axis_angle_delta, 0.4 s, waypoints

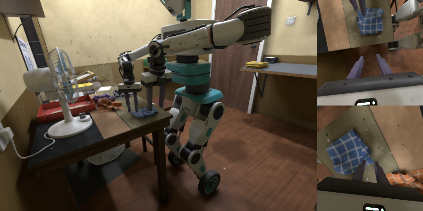R 414 -70 768, 0 1 -100, 78 -62 0, 34. L 392 176 864, 0 -20 -98, -100 0 0, 50. Base. Camera 714 744 1134, -47 -79 -38, -84 53 -6

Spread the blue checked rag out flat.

right position: 0.0 -0.1 -0.3; rotation: -0.97 0.24 0.02 0.5; gripper: 2.2
left position: 0.0 0.0 0.0
base: 0.0 0.0 0.0
